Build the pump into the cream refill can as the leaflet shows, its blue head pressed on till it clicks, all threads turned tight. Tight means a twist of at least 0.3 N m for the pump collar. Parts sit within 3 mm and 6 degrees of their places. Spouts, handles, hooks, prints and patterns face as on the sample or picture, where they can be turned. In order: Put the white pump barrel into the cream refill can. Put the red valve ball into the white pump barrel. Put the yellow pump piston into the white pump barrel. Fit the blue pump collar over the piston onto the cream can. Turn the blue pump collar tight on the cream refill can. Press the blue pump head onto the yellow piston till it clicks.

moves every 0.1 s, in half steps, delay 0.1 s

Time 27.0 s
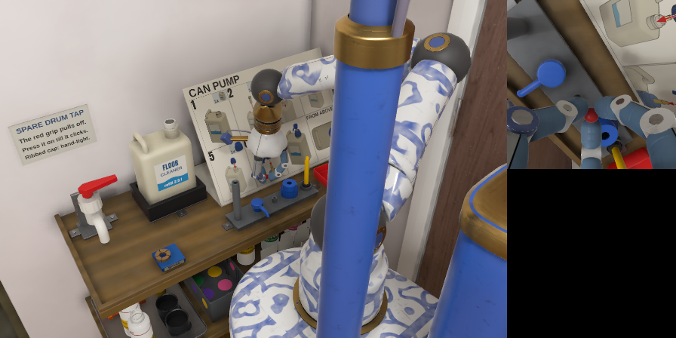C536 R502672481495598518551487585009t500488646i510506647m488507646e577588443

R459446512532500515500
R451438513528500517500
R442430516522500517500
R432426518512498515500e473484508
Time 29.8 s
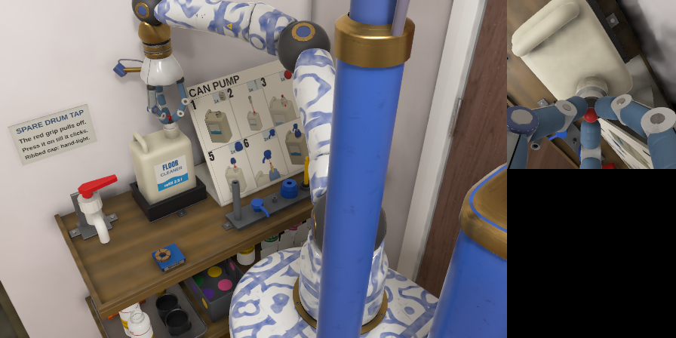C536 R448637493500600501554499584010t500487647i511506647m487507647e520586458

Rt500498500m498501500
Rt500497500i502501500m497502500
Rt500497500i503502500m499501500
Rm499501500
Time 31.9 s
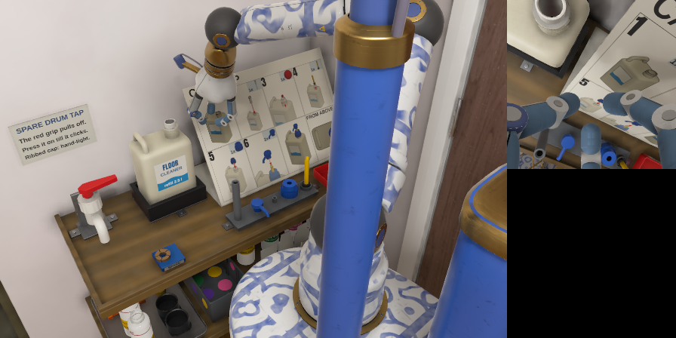C536 R474636488480591537586499551024t500480647i517510647m483510647e563570439

R551514497501532514500
R551514497501534513500
R549516498498534512500
R551518499495536510500
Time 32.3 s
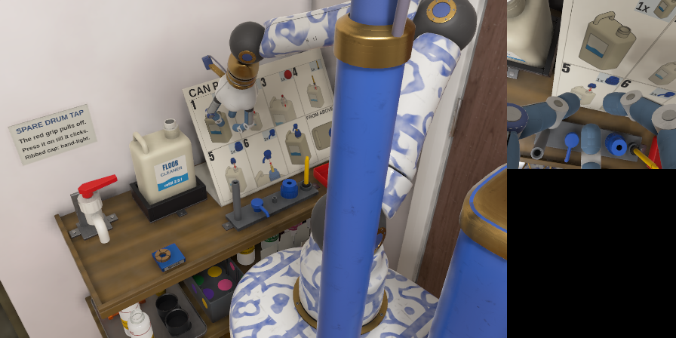C536 R485639487480587544595507529024t500480647i517510647m483510647e571567430

R550520502494536511500
R550520502494536511500
R548520502491534510500e519502484
R547520505490534506500e516506492
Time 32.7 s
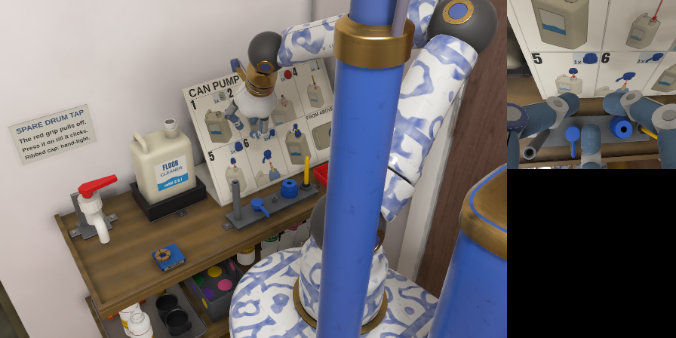C536 R495643487484588546599516503024t500480647i517510647m483510647e575566424

R545522506484532504500e509506496
R545522504482532503500e506506500
R543522507479530502500
R542522507477530501500
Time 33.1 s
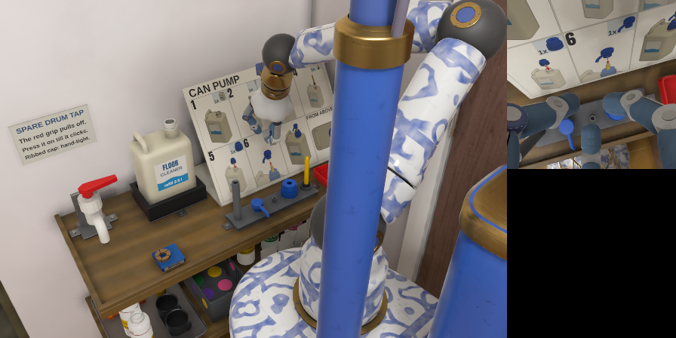C536 R505648488490591540595520478024t500480647i517510647m483510647e578567423

R540524508477528501500
R540524508476528499500
R542524509473526498500
R543526511473526498500
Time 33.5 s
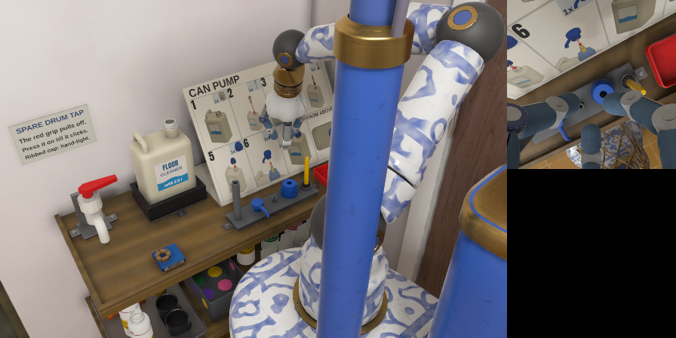C536 R515653489496597525588515455024t500480647i517510647m483510647e579570426

R546530512473526498500
R546532512475524497500
R539528511481518497500
R529520508488512498500
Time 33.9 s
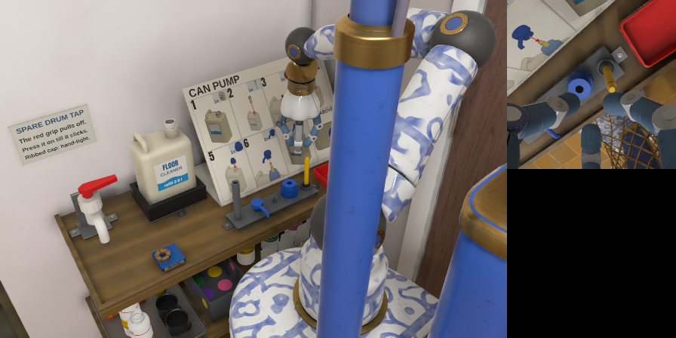C536 R525659491500600506578503437024t500480647i517510647m483510647e579575432

R515510505493508498500
hold
R500500500500500500500
hold
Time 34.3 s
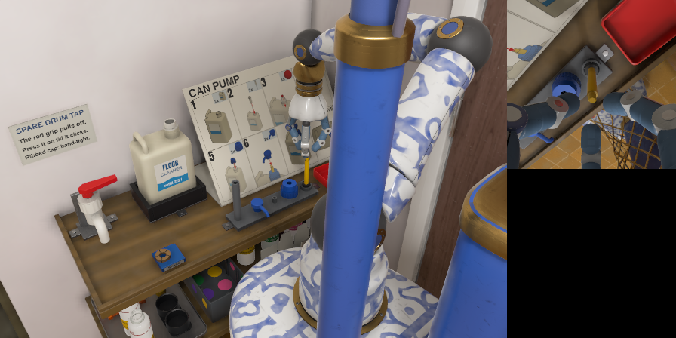C536 R529662492501600499574498432024t500480647i517510647m483510647e579578434

hold
R500512500502500499500
R503526501504500500500
R503536501
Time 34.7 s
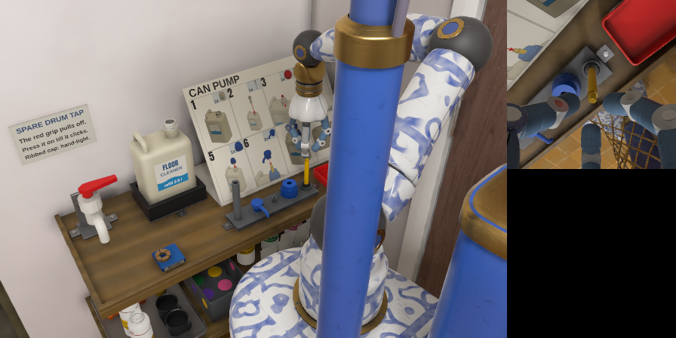C536 R529663492501600500574499433024t500480647i517510647m483510647e580578434

R502540499
R500534500
R500524500
R500514500
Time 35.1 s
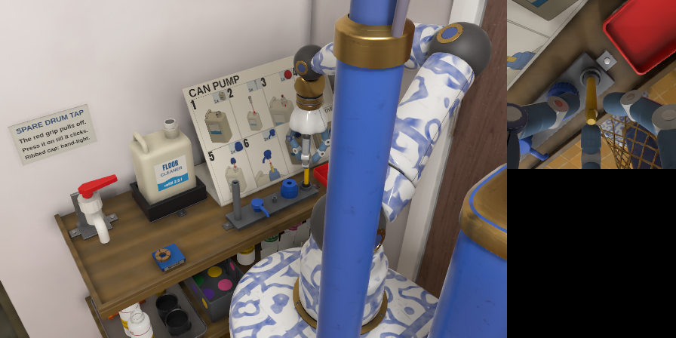C536 R529671492501600501574500433024t500480647i517510647m483510647e581581436

hold
hold
Rt500503500i498499500m503499500
Rt500505500i496497500m505498500
Rt500505500
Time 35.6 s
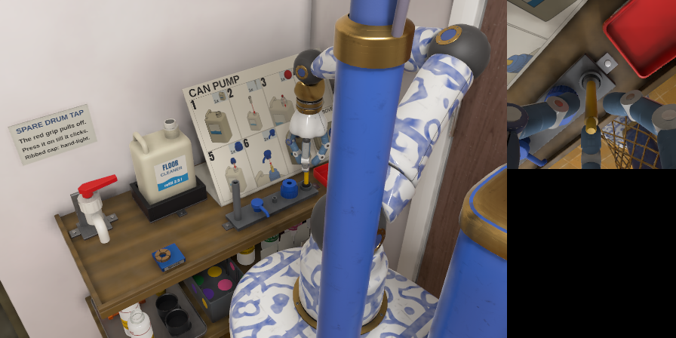C536 R529673492501600502574500433023t500481647i517510647m483509647e581582436

Rt500505500i495497500m505497500
Rt500505500i495498500m504497500
Rt500505500i495498500m504497500
Rt500505500i495497500m505497500
